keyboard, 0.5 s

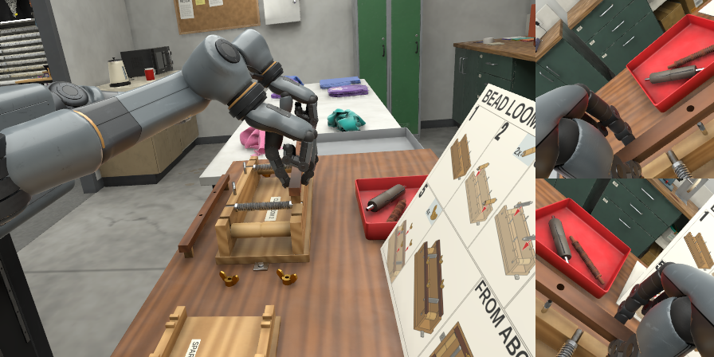R 21 238 646, 0 100 -1, 99 -1 -11, 5, tips 17 32 123, 25 61 125, 6 45 64, -14 42 57. L 54 235 927, 0 100 0, -99 0 12, 5, tips 17 -32 123, 25 -61 125, 6 -45 64, -14 -42 56. Camera 370, -4 34 94, 99 10 0

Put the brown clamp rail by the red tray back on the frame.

R> a3 f11 w1 x5 L> a1 f12 w1 x5
